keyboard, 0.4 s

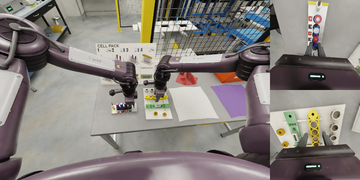R 149 592 388, 0 100 0, -2 0 100, 51. L -32 561 314, 0 100 0, -10 0 99, 17. Base. Head -6 53. Camera 623, 0 80 60, 100 0 0

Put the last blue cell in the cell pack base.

R> w1 x40 L> f1 w1 z23
